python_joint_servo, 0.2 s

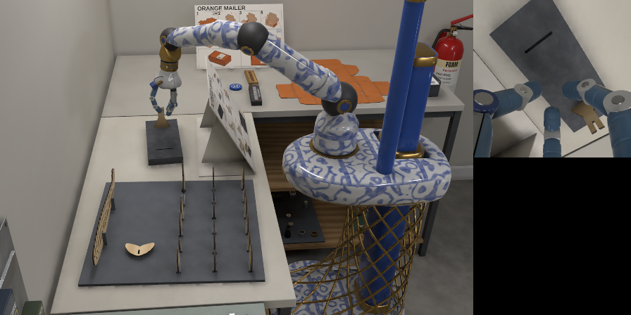R joints -4 50 -48 73 44 69 13, 608 -205 161, 13 5 -99, 49 -87 2, 24, tips 0 -20 147, 17 10 146, -17 10 147. Torso joints 580. Base. Camera 518 1509 1030, -8 -84 -53, -100 9 1
arm.servo_j([-0.063, 0.867, -0.834, 1.275, 0.766, 1.208, 0.235])
arm.gripper.move(0.024)
arm.move_thumb(0.000, -0.020, 0.147)
arm.move_index(0.017, 0.010, 0.146)
arm.move_middle(-0.017, 0.010, 0.147)
torso.move(0.580)
base.move(0.000, 0.000, 0.000)

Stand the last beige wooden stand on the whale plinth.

arm.servo_j([-0.142, 0.817, -0.828, 1.355, 0.739, 1.194, 0.114])
arm.move_thumb(0.000, -0.020, 0.146)
arm.move_index(0.017, 0.010, 0.147)
